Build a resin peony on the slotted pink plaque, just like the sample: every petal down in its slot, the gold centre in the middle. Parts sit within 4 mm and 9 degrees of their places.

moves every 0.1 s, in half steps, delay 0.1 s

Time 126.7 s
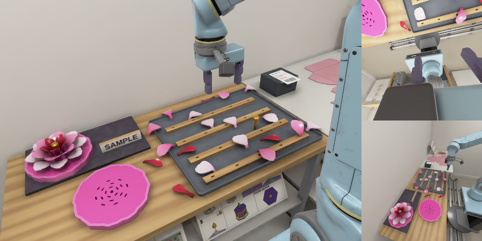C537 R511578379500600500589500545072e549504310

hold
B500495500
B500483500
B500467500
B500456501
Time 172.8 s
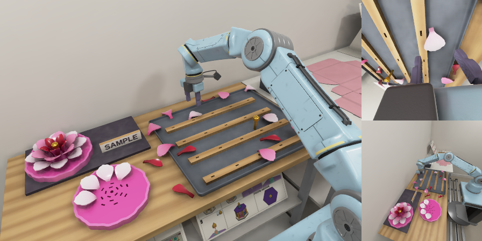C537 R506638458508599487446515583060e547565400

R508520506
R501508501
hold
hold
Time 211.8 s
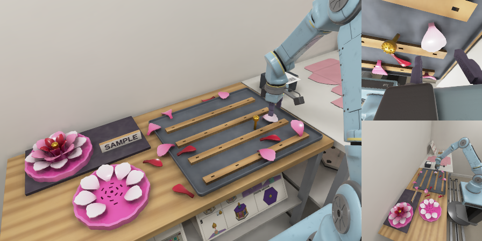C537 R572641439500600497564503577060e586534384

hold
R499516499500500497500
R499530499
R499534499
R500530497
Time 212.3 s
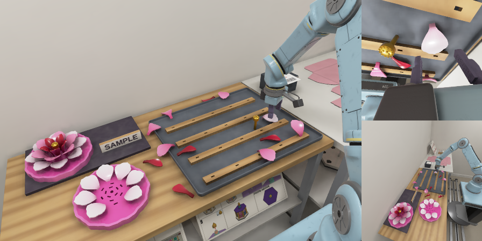C537 R571645439501600497564502577060e585537386

R500526497
R501520501
R501510501
R501504501
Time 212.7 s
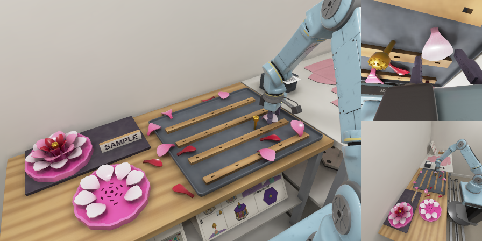C537 R572650439501600497564502577060e585539388

hold
R500500500500498500484
hold
R500500500500500500500
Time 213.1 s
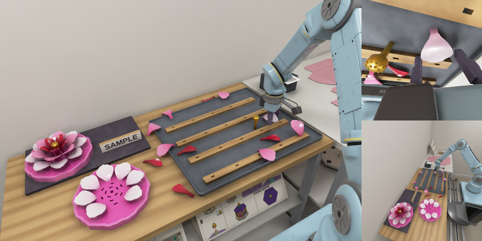C537 R572651439501600497563502578059e585539388

hold
R500498500
R500488500
R500474500
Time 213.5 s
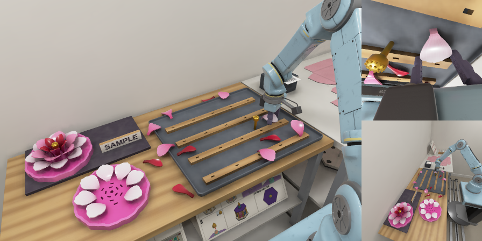C537 R572651439501600497563502578052e585539388

R500454500
R500444500
R499462499
R500488500
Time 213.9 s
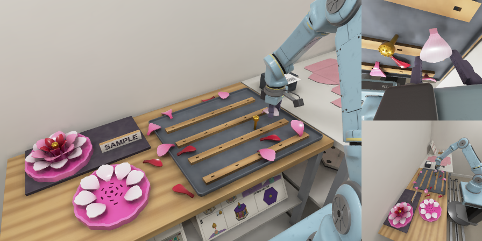C537 R572641439501600497563501577052e585533383

R499500501
hold
hold
hold
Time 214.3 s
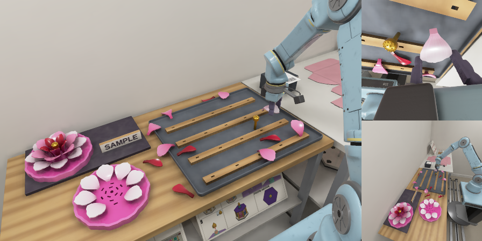C537 R572640439501600497563502578052e585534383

R496486496
R486472488499502499500e498484483
R466464474494506497500
R445466461492510494500
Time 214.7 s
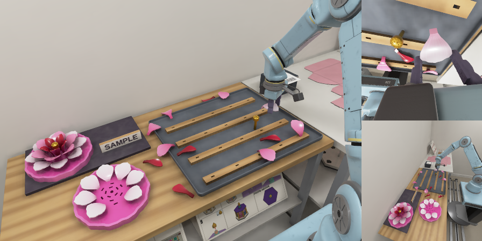C537 R569636437502600496564502577052e585532381

R427472450492510494500
R421480443493510495500
R417486438493508495500
R414488438494506497500
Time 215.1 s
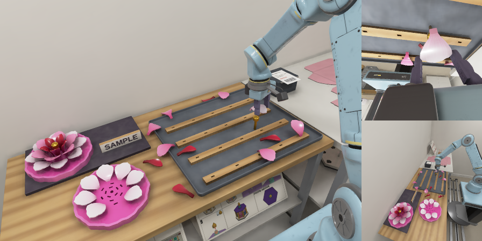C537 R554631426505599490570503571052e575526376

R414492438494506497500
R415494439494506497500
R412496439494506497500
R414498438494506497500
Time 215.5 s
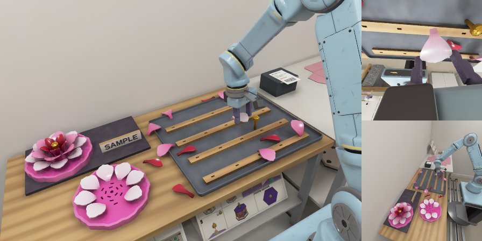C537 R535629413508599486573504568052e565523370

R412500436496506498500
R412500439496506498500
R415502439496504498500
R414504438496504496500
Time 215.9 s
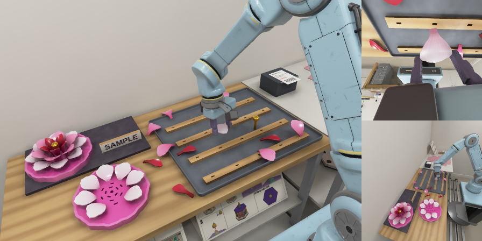C537 R515629399509598483576504564052e554523367

R414504438496506496500
R412504439496506498500e454514494
R414504438496504498500e452516495
R414506438496504498500e447518492
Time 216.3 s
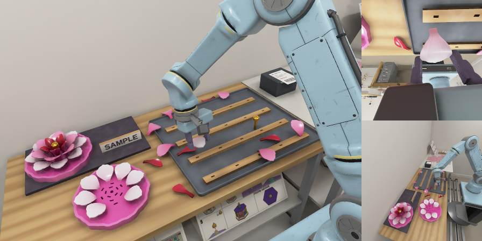C537 R496630386511597480579504561052e543525364

R412508436494506497500e442522490
R412508439496506496500e443526487
R412508439497506497500
R414510438497506497500
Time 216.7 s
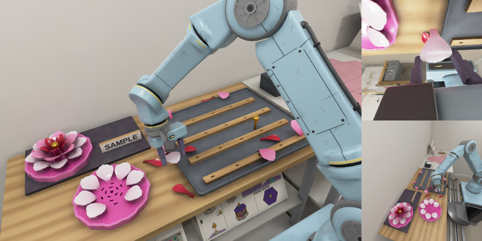C537 R475632371513596476582503557052e528531361

R414510438494506497500
R415514439494506497500
R418516440495506494500
R419518441495508494500
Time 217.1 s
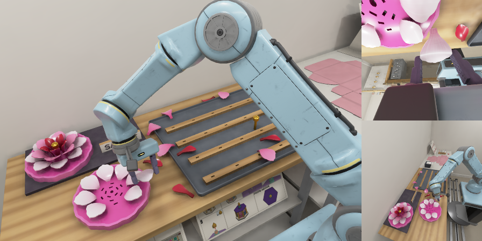C537 R458634359514595473584503554052e517537358

R429520449495508494500
R441522456493508495500
R458526468494506497500
R471528480499504499500
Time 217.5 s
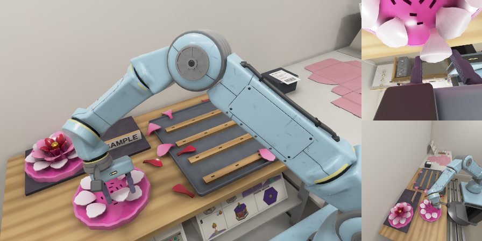C537 R443639348517593467587501549052e503549354

R486520491500502500500
R494512497
R500506500
hold
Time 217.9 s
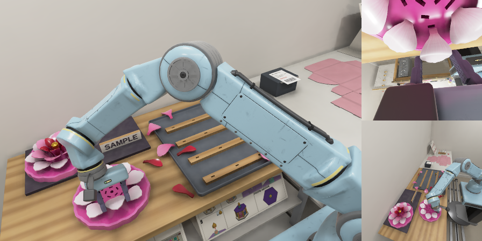C537 R441642347517593467588501548052e501552353

R500500500
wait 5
R501502499
R500504497499500499500
R500508497
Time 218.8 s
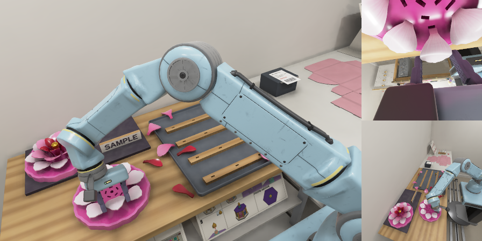C537 R441643346517593467588501548052e500552353

R499510499
R500510500
R499512501
R500516503
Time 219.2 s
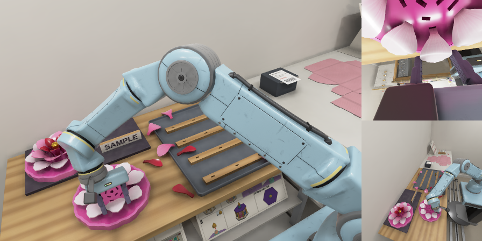C537 R441644346518593467588500548052e500553353

R498518504
R498512504
R498510507
hold
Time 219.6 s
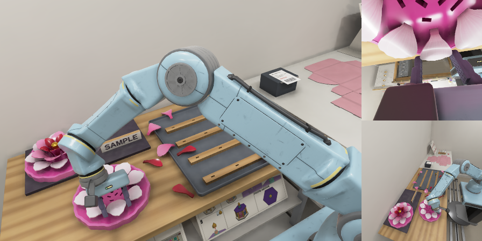C537 R441646345518592466588500547052e499554354

hold
R498496507
R500488503
R500488500
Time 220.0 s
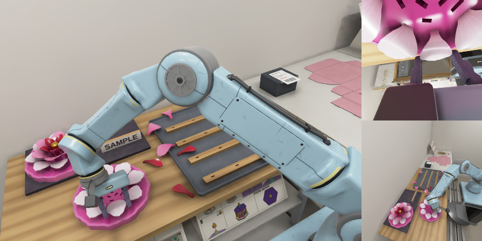C537 R441646345518592466588500547052e499554354

R500490497
R500494497
hold
hold
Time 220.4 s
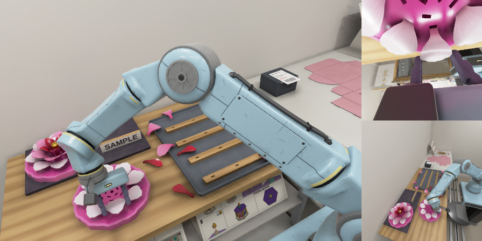C537 R441644345518593467588501548052e500553353

hold
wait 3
R500498503496500498500
R500496503493498498500
R498498504492498497500
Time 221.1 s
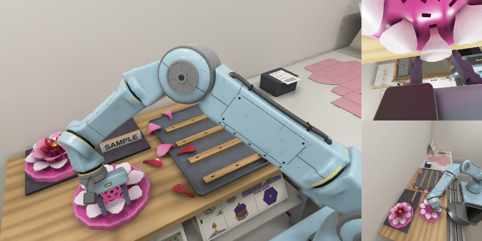C537 R441644346518592464588501548052e500553354

R499498501490500495500
R499498501490500495500
R500496503492498497500
hold
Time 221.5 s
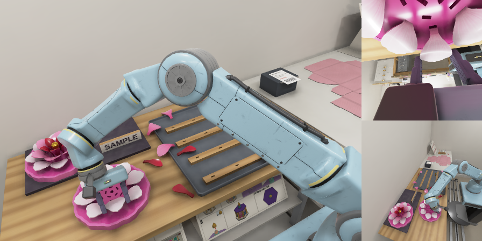C537 R441643346521588458587502549052e499556356

R500504500499500499500
R500506500
R500506500
R500504500
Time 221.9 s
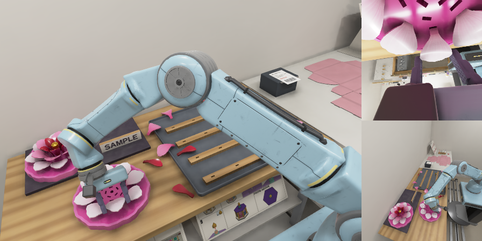C537 R441644346522588458587502549052e499557356

R500504500
R499502501
R499500499
hold
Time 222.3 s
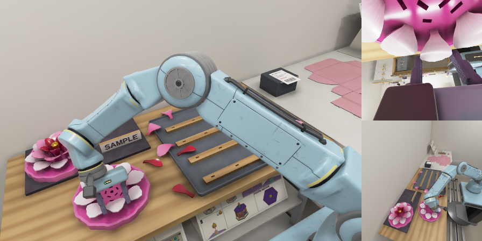C537 R441644346522588458587502549052e499558357

R501502499
hold
R503502500
R501504501
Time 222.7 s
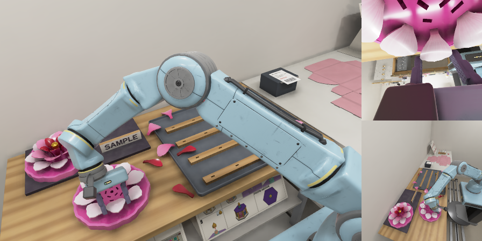C537 R441645346522588458587502549052e499558357

R500504500
R499504501
hold
hold
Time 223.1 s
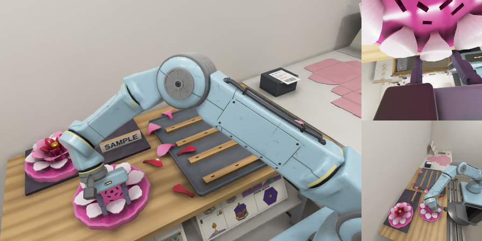C537 R441645346522588458587502549052e498558357

R500504500
R500506500
R500508500
R500506500
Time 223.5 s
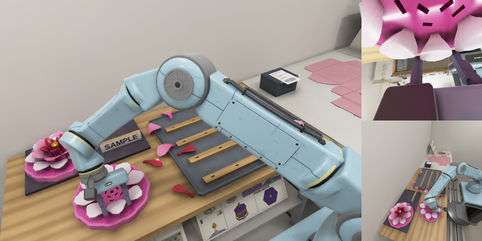C537 R441646346522588458587502549052e498559357

R499504501
hold
hold
R500502500500500500515
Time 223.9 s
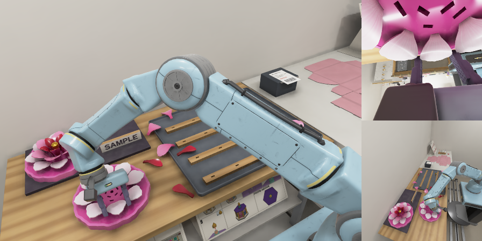C537 R441647346522588458587501549052e498559357

R500502500500500500506
hold
hold
hold
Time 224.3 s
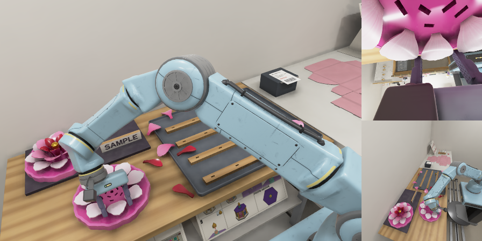C537 R441647346522588458588501548057e498559357

R500498503
R497492503
R497482506
R497472508500496503500
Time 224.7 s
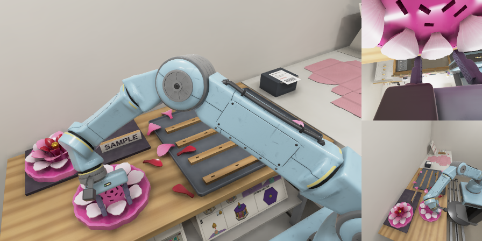C537 R440646346522588458588501548058e498559357

R503466519503490506500
R509466527504482510500
R516474532504476513500
R521484535505470514497
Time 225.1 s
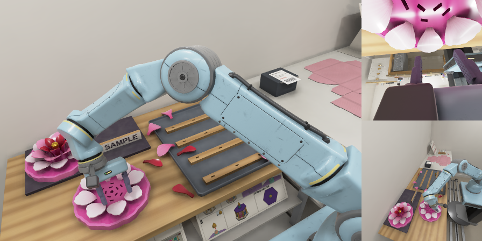C537 R441639351521590461582505557058e501555357

R526490541506468513500e527480521
R532490550506466516500
R538492557505466514500
R542492561506466513500
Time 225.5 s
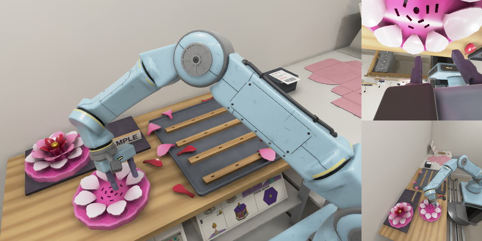C537 R448636360519594470565511575055e507550361

R548492570508466512500
R554494578508466512500
R560496583508464509500
R564496588508464509500
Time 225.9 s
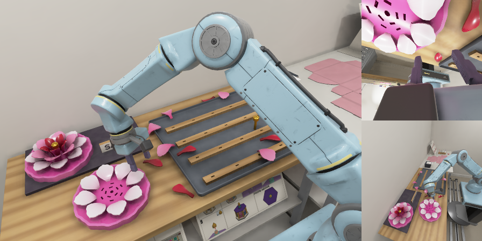C537 R459635376517597480542511590055e516545367

R564496588508466509500
R567496591507468507500
R565498589508470506500
R567500588507470505500
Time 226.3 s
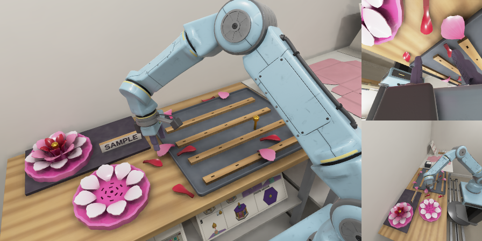C537 R475634398515598491514507599055e530540374

R567500591507470505500
R567500591508470503500
R565500589508470503500
R565500589508470503500e551506532
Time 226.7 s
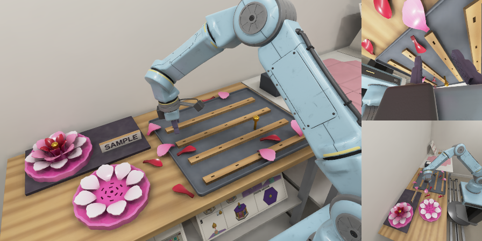C537 R490634418513599499491502600055e540540380

R568502592508470503500
R568502592508470500500
R565504589508470500500
R564504588508470500500
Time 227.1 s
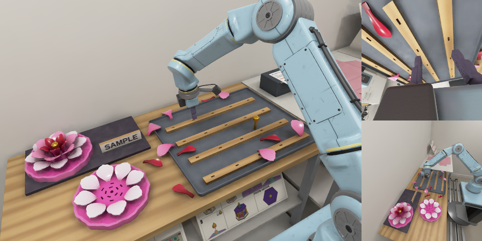C537 R503635435512599507471497596055e548541385

R568502590510468499500
R567504591510466499500
R567506591510466499500
R563506586511466498500
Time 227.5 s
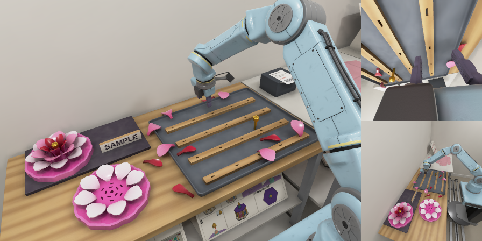C537 R517635455509598516448491585055e558545391

R558506582512464495500
R554508578512464495500
R549508572512464495500
R545508564513466494500
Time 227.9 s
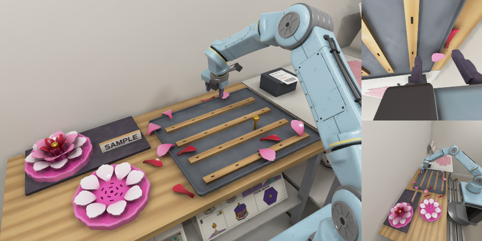C537 R531637474506596527424487564055e567553398

R537510556512466492500
R530512548512468492500
R525510539512470492500
R521510532509474492500
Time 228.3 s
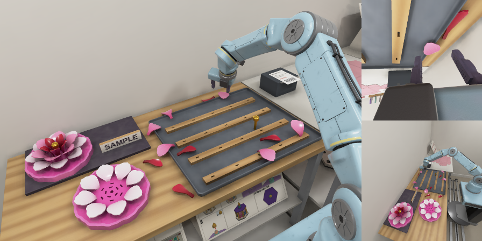C537 R538639484504593535412487546055e571557401

R516514529507482493500e516524512
R513518526506490497500e512526513
R509516519
R502510509
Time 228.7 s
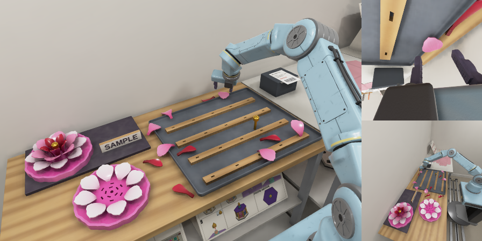C537 R541642490503592540407489534055e574562403

R500506503
hold
hold
hold
R503512506497502497500
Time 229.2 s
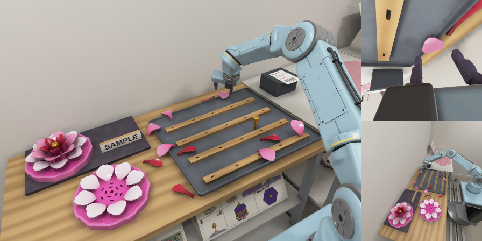C537 R541643491503591540407488534055e574564404

R504524513494506497500
R502532517
R502528514499502499500
R502522509
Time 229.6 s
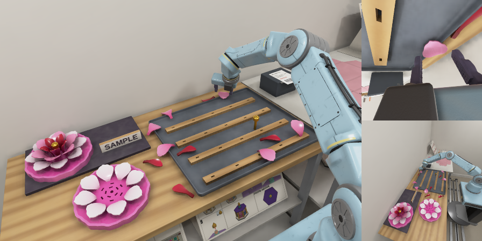C537 R542649493506592538407491537055e572569406

R498516507
R498510504
hold
R501500501
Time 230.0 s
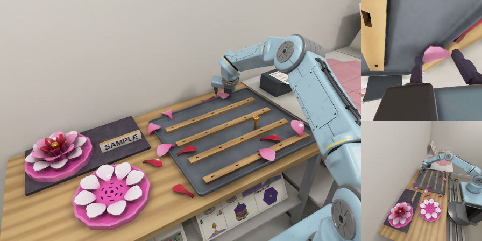C537 R542652495506592538407491537055e571573408

R501500501500500500484
hold
hold
hold
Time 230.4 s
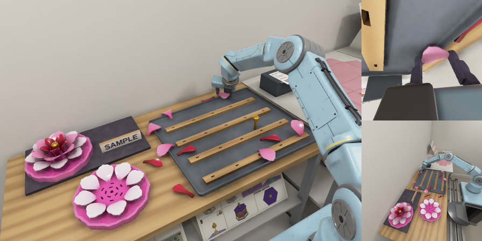C537 R542652495506592538407491537048e571573408

R500498500
R500488500
R500474500
R499454499
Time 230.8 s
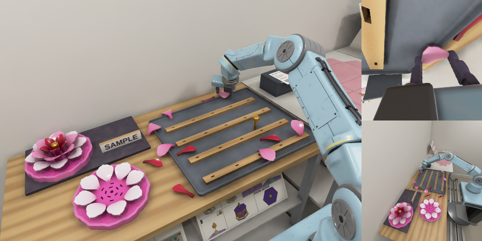C537 R542650495506592538407491537048e571573407

R499444499
R500462500
hold
R500502500
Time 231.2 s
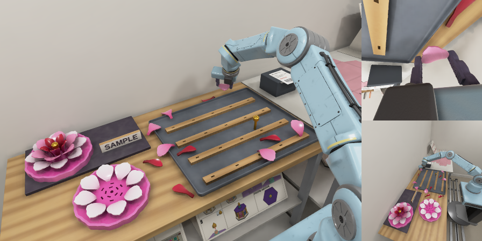C537 R542641495506592538407491537048e571568406

hold
R499496499
R495486494499500499500
R487474482496498498500
